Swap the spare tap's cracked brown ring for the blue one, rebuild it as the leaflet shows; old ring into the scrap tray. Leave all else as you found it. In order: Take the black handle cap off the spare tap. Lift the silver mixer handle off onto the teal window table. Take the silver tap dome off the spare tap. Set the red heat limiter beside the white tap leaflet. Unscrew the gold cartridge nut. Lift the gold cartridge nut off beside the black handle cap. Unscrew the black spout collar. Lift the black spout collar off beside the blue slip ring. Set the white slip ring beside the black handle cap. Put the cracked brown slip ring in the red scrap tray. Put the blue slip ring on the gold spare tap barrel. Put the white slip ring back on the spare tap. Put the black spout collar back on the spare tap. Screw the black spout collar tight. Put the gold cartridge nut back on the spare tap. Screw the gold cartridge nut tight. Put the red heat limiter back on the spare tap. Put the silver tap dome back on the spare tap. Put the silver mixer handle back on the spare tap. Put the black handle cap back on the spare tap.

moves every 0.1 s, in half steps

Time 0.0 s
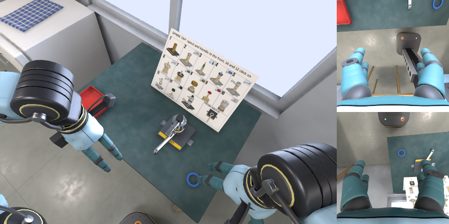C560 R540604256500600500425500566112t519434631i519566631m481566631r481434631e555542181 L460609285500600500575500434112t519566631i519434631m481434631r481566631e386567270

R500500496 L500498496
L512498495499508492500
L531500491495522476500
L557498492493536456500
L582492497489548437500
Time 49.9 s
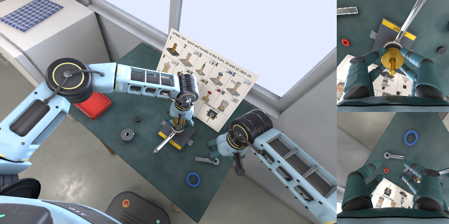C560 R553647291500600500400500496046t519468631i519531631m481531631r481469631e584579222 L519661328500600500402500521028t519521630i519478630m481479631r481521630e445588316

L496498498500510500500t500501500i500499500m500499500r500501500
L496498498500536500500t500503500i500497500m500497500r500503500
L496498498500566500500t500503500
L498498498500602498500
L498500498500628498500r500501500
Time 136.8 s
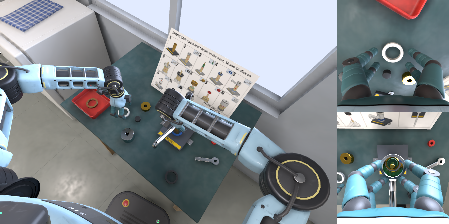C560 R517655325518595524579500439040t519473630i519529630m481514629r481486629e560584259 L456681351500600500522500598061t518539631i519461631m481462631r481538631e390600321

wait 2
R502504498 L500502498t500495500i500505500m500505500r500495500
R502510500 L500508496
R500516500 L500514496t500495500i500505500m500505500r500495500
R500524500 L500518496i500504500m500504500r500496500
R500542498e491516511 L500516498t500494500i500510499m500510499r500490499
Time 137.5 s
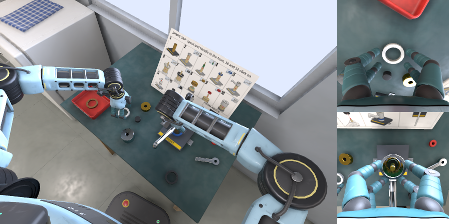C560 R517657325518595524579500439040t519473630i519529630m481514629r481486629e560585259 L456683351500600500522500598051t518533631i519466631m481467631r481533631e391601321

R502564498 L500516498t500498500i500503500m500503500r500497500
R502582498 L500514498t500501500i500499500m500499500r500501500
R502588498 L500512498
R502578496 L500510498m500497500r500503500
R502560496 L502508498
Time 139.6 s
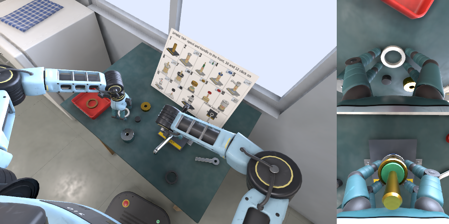C560 R517676325518595524579500439040t519472630i519529630m481514629r481486629e558594262 L456686351500600500522500598049t519532632i519467631m481468631r481533632e391602321

Rt500499500i500501500m500501500r500499500 Lt500494500
Rt500498500i500502500m500502500r500498500 Li500506499m500506499r500494499
Rt500496500i500504500m500504500r500496500 Lt500495500i500506500m500506500r500494500
R502484498t500491500i500510500m500518501r500482501 Lt500499500i500505500m500501500r500495500
R500460498t500489501i500509501m500519501r500479501 Lt500497499i500504499m500504499r500496499
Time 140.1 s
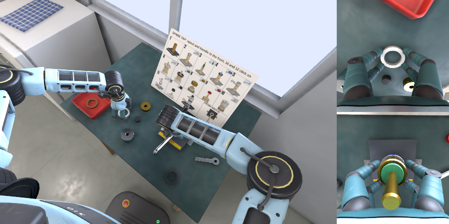C560 R518675325518595524579500439051t519467630i519534630m481521630r481480630e558594262 L456686351500600500522500598040t519528632i519472632m481472631r481527632e391602321

R500424498t500496501i500504501r500484501 L500490496t499493498i500509498m500509498r500491498
R500392498t500502500i500499500r500493500 L500470496t499490497i500514496m500515496r500486496
R502370498i500497500r500498500 L500432498
R500358496t500502500 L502394498
R500364480496482500500 L508366495t500492498r500488497
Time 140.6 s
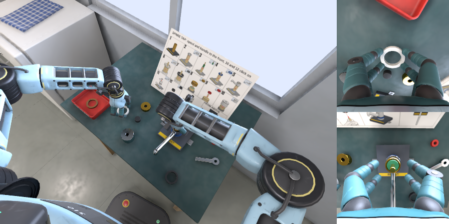C560 R518656325518595525579501439057t519464631i519537631m481535631r481465631e560585259 L456678351500600500522500598037t519526631i519473631m481473631r481526631e389600321

R497380456492452503500 L517350492500498500500
R496412426487418505500 L537350484498492500500
R496446402483388506500 L560358474498486502500e537446508
R496476386478370504500 L588378462498480502500e568446515
R495494380476360501500 L612402456498474502500
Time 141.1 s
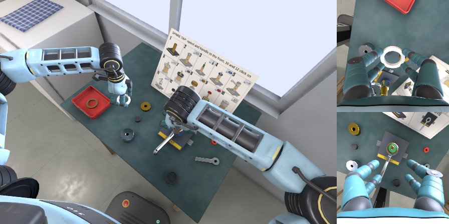C560 R516640312504597523599499486056t519464631i519536631m481536631r481465631e570580248 L463651348500600500516500599037t519526631i519473631m481473631r481526631e392590321

R491510378475358497500e546518445 L631432450500470500500
R489522378477356492500e534520458 L643458444500466500500
R489544380479360488500e523522471 L649480442500464500500
R487568383480364486500 L650490440500464500500
R489596397482382486500 L650496440500464498500
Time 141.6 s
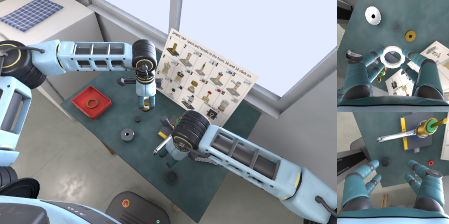C560 R515645289496600507570498571056t519464631i519536631m481536631r481465631e578583239 L490642339499600500494500600037t519526631i519473631m481473631r481526631e416584323

R491618416487404489500 L650500440500464498500
R494632440491434493500 L641518443500466498500
R494640464496460496500 L625544448502470498500
R496628480498478498500e494556519 L590570462502478498500
R497608490e492546519 L552588478
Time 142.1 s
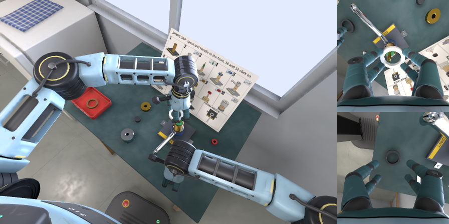C560 R514670278500600500530500595056t519464631i519536631m481536631r481465631e578595242 L517647329498600499472500596037t519526631i519473631m481473631r481526631e442587317

R497576494 L521578490
R496546496 L504552498
hold
hold
hold
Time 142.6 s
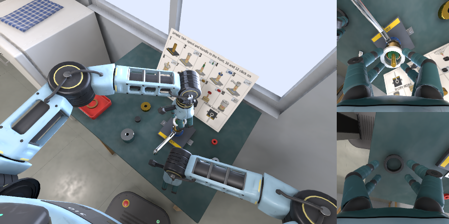C560 R514680277500600500529500596056t519464631i519536631m481536631r481465631e577599243 L520657328499600500470500595037t519526631i519473631m481473631r481526631e445592317

hold
hold
L498500498
hold
R496498500 L496500498
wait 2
L496500498
R498500500
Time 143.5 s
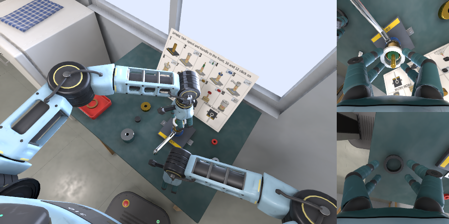C560 R513680278500600500529500596056t519464631i519536631m481536631r481465631e577599244 L519658328499600500470500595037t519526631i519473631m481473631r481526631e444592317

hold
hold
R498506500t500505500i500495500m500495500r500504500 L498504500
R498514500t500504500r500505500 L496508502
R498522500t500504500r500504500 L496516502
R498526500t500503500i500495500m500495500r500505500 L496522500
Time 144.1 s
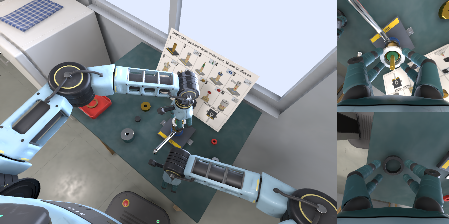C560 R513682278500600500529501596047t519468631i519532631m481531631r481469631e576600244 L519659328499600500470500595037t519526631i519473631m481473631r481526631e444593317

R498524500t500501500i500499500m500499500r500501500 L498536500
R496520498 L498550498
R498516498 L498552498
R498514500 L498546498
L498528498
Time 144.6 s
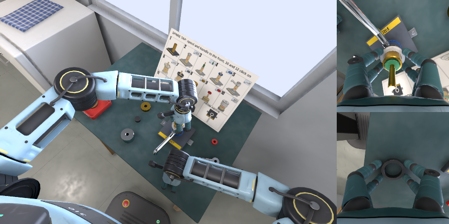C560 R513686278500600500529500596046t519469631i519531631m481530631r481469631e576602245 L519668328499600500470500595037t519526631i519473631m481473631r481526631e445597317

hold
hold
hold
hold
Rt500505500i500495500m500495500r500505500 Lt500494499i499510497m499511497r499491497
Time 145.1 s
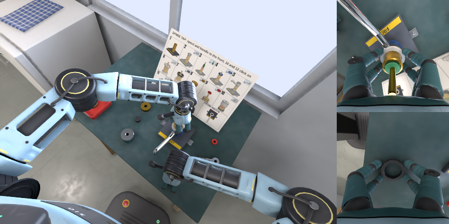C560 R513686278500600500529500596046t519469631i519531631m481531631r481469631e576602245 L519669328500600500470500595037t519526631i519473631m481473631r481526631e445598317

L496500500500498500500t500498499i500503499m500504499r500497499
Rt500505500 Lt500501500i500499500m500499500r500501500
R500498498t500505500i500495500m500495500r500505500 L498494500500500500500t500503500i500497500m500497500r500503500
R500482498t500501500i500499500m500499500r500501500 L498468498t500504500i500496500m500495500r500505500
R500460498t500505498i500492498m500492498r500508498 L498432498t500504500r500504500
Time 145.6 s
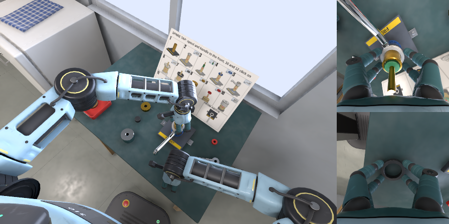C560 R513685278500600500529500596038t519474631i519527631m481527631r481473631e576602245 L519667328499600500470500595045t519530631i519469631m481469631r481530631e445598317

R498424498t500509497i500485496m500485496r500515496 L498392498r500503500
R496392500t500512496i500481494m500481494r500519494 L494366501500498500500m500499500r500502500
R497370506500498498500t500511497m500482495 L474368517500484500500
R500358516500494498500r500517495 L450386540500464500500
R502360536500488498500 L418424565498442500500
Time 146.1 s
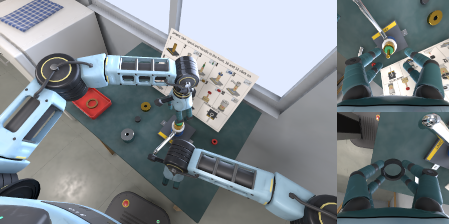C560 R514664279500600500527500596034t519475630i519526631m481525631r481475631e577593242 L515644332500600500460500592048t519532631i519468631m481468631r481532631e441587318

R504366558500480500500e487438505 L396460584498426500500
R507384586498472500500 L383490595498416500500
R512406609498464500500 L380512597500412502500
R514434627500458500500 L383536595500414502500
R517458639500456500500 L393560588500420502500
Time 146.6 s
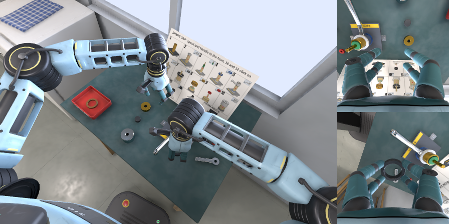C560 R516644298500600499507501600034t519475630i519526631m481525631r481475631e573584246 L494644350500600500418500557048t519532631i519468631m481468631r481532631e423585323

R518476645502454500500 L409590574500434502500
R518494645502452500500 L428614558500448500500
R516522631502456500500 L448634540500464500500
R514552611504464500500 L468638522500478500500e500558504
R510578573504476500500 L483624508502488500500
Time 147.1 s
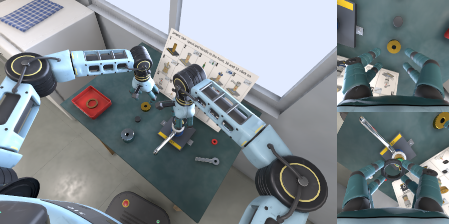C560 R519647324499600498479501598034t519475630i519526631m481525631r481475631e561588259 L482667360500600499405501530048t519532631i519468631m481468631r481532631e416594325

R506586538 L494600501
R503568512 L498566496502498500500
R502542500 L500536496
R502520498
hold
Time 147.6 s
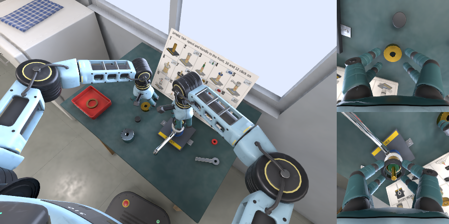C560 R519657327500600500475500597034t519475630i519526631m481525631r481475631e559593262 L481678360500600499404500529048t519532631i519468631m481468631r481532631e417600325

hold
R500500498
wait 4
R502498496
hold
L502498496
hold
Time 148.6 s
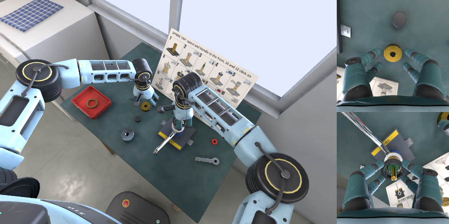C560 R519657327500600500475500597034t519475630i519526631m481525631r481475631e559594261 L481678360500600500404500529048t519532631i519468631m481468631r481532631e417600325

hold
L500498498
hold
Lt500495500i500505500m500505500r500495500
R500502498
R498508500 Lt499500500i500501500m500502500r500499500
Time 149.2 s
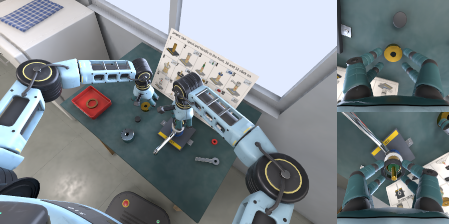C560 R519658327500600500475500597034t519475630i519526631m481525631r481475631e559594261 L482678360500600500404500529040t519528631i519472631m481471631r481528631e417600325

R498514500 Lt500496500i500507499m500507499r500493499
R500520500 Lt500500501i500501500m500501500r500500501
R500526498 Lt500495499i500507499m500507499r500493499
R502534498t500509498 Lt500501500i500499500m500499500r500501500
R500536498 Lt500501500r500501500
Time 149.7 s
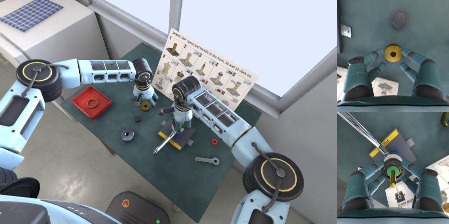C560 R519662327500600500475500597034t519475630i519526631m481525631r481475631e558596262 L482678360500600500404500529035t519526631i519475630m481475630r481525630e417600325

R500532498 Li500497501m500497501
R500522496
R500512496
hold
hold
R500500498500508500500
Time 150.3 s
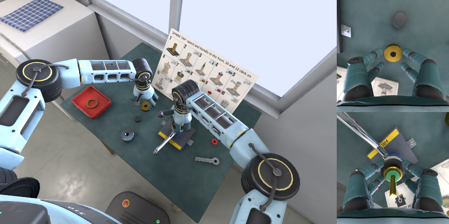C560 R519666327500600500475500597034t519475630i519526631m481525631r481475631e558598262 L482678360500600500404500529039t519527631i519473631m481473631r481526631e417600325

R500500498500518500500
R500500498500544500500e494494505
R500500498500572500500
R500500498500606500500
R500500496500630500500
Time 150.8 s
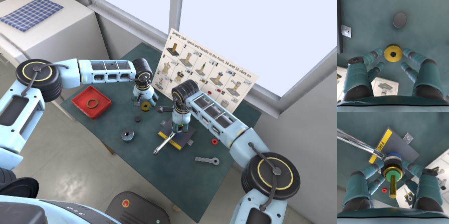C560 R519666327500600500507500600034t519475630i519525630m481525631r481475631e558597262 L482678360500600499404500529039t519527631i519473631m481473631r481526631e418600325

R500500498500646500500 L500498498
R500500498500652500500
R500500498500654500500
R500500498502656500500
R500500498502656500500i501483495m501483494r501518494e496492500
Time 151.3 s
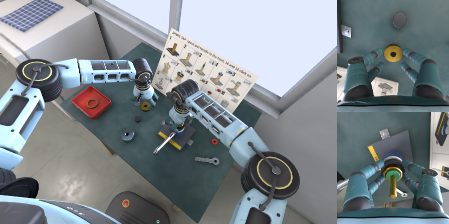C560 R519666327500600500588500548034t519475630i519525630m481525631r481475631e558596263 L482678360500600500404500529039t519527631i519473631m481473631r481526631e418600325

R500500498502656500500
R500500498500656500500
R500500498500656500500
R500500498500656500500
R500500496500656500500
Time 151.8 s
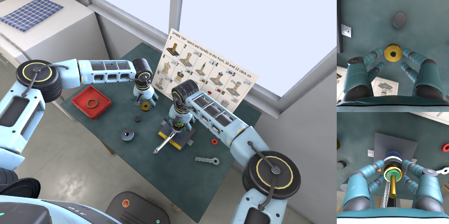C560 R519666327500600500586500448034t519475630i519525630m481525630r481475631e557595263 L482678360500600500404500529039t519527631i519473631m481473631r481526631e417600325

R502500496500656500500
R502500496500656500500
R500500498500656500500
R500500498500656500500e494490503
R500500498500656500500
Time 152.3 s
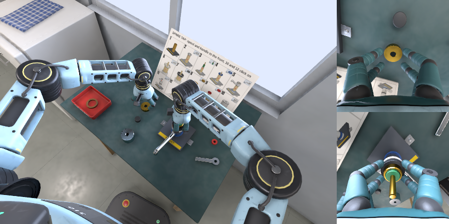C560 R519666328500600500499500400034t519475630i519525630m481525630r481475631e557594263 L481678360500600500404500529039t519527631i519473631m481473631r481526631e417600325

R500500496500656500500
R500500496500656500500
R500500496500656500500t499509498i501483495m501483495r501518494
R500500496500656500500i501483495m501483495r501518494
R500500496500656500500i501483495m501483495r501518494
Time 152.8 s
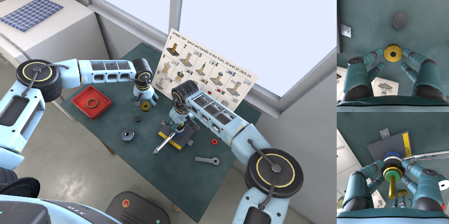C560 R519666327500600500413500451034t519475631i519525630m481525630r481475631e557591263 L482678360500600499404500529039t519527631i519473631m481473631r481526631e417600325

R500500498500656500500i501483495m501483495r501518494
R500500498500652500500t500510498i501483495m501483495r501518494e490490505
R500500498500640500500i501483495m501483495r501518494
R500500496500620502500i501483495m501483495r501518494
R500500496500584502500i501483495m501483495r501518495
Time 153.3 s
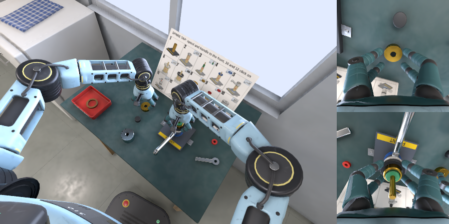C560 R519666328500600500411500545034t519475631i519525630m481525630r481475630e556589263 L482678360500600499404500529039t519527631i519473631m481473631r481526631e417600325

Ri501483495m501483495r501518495
Ri501483495m501483495r501518495
Ri501483495m501483495r501518494
Ri501483495m501483495r501518494
Ri501483495m501483495r501518494
Rt500507498i501487496m501487496r501514496
R500500498500498500500t500502499i500496499m500496499r500505499
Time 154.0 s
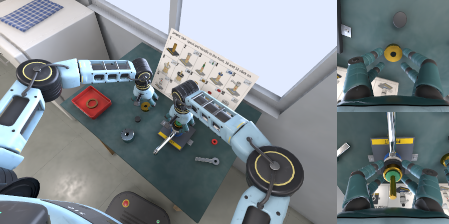C560 R519666327500600500422500562034t519475631i519525630m481525630r481475630e556589263 L482678360500600499404500529039t519527631i519473631m481473631r481526631e417600325

R500500498500492500500t500499500i500501500m500501500r500499500
R500500498500466500500t500497500i500503500m500503500r500497500
R500498496500434500500t500496500i500504500m500504500r500496500
R500498498500398500500
R500498498500372500500
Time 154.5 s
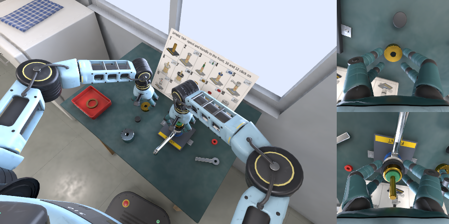C560 R519666327500600500408500538043t519471631i519529631m481529630r481470631e556590263 L482678360500600500404500529039t519527631i519473631m481473631r481526631e417600325

R500498498500356500500
R500498498500348500500t500499500
R502498496502346500500
R502500498502344500500m500501501
R500498498500344500500r500499501
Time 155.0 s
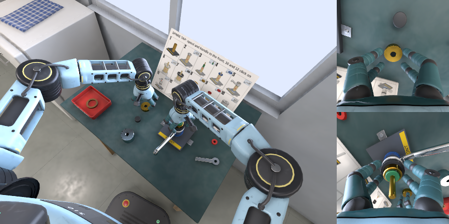C560 R519666327500600500417500444045t519469631i519530631m481530631r481470631e557592263 L482678360500600500404500529039t519527631i519473631m481473631r481526631e417600325

R500498498500344500500e496504502
R500498496500344500500r500499500
R500498496500344500500
R502498496500344500500
R500500498500344500500
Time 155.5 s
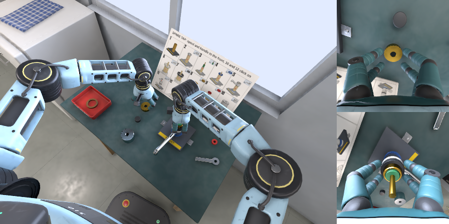C560 R519666327500600499508499400045t519469631i519530631m481531631r481469631e557593263 L482678360500600500404500529039t519527631i519473631m481473631r481526631e417600325

R500500498500344500500
R500500498500346500500
R500498498502346500500
R500498498500344502500
R500500496500344502500
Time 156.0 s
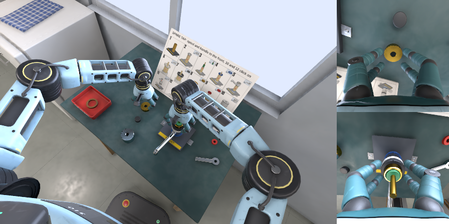C560 R519666327500600500590500456045t519469631i519530631m481531631r481469631e557595263 L482678360500600500404500529039t519527631i519473631m481473631r481526631e417600325

R502500496500344500500
R502500498500344500500
R500498498500344500500
R500498498500344500500e498500500
R500498498500344500500
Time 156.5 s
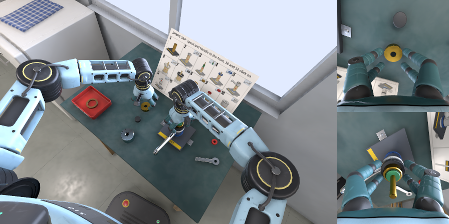C560 R519666327500600500583500556045t519469631i519530631m481531631r481469631e558597263 L482678360500600500404500529039t519527631i519473631m481473631r481526631e417600325

R500498498500344500500
R500500496500348500500
R500500496500360500500
R500500498500378500500
R500498498500400500500
